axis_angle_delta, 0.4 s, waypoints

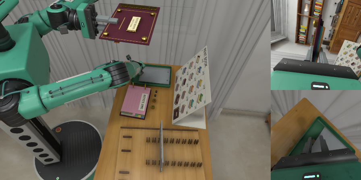R 653 193 38, 22 58 -78, 81 33 48, 26. L 494 -145 640, 90 -44 -2, -3 -2 -100, 19. Base. Camera 436 -737 1014, 12 61 -78, 97 -23 -3

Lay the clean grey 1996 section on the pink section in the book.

right position: -0.9 -3.6 8.5; rotation: 0.38 0.55 -0.75 26.7
left position: -0.1 0.0 0.2; rotation: 0.00 -1.00 0.00 1.1; gripper: 0.0
base: 0.0 0.0 0.0
